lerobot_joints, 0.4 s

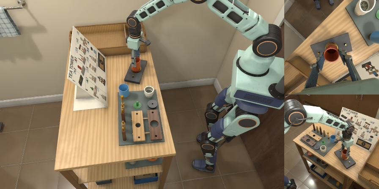R joints 3 57 0 74 0 49 -3, 640 -30 103, 1 0 -100, 0 100 0, 54. Torso joints 441. Base. Camera 308 851 969, 19 -58 -79, -95 -31 0
{"j1.pos": 2.6, "j2.pos": 56.8, "j3.pos": -0.3, "j4.pos": 73.6, "j5.pos": 0.2, "j6.pos": 49.3, "j7.pos": -3.0, "grip.pos": 39, "t1.pos": 440.8, "forward.pos": 0.0, "left.pos": 0.0, "turn_left.pos": 0.0}

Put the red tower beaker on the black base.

{"j1.pos": 2.6, "j2.pos": 57.4, "j3.pos": -0.3, "j4.pos": 73.6, "j5.pos": 0.3, "j6.pos": 48.5, "j7.pos": -3.0, "grip.pos": 35, "t1.pos": 440.8, "forward.pos": 0.0, "left.pos": 0.0, "turn_left.pos": 0.0}
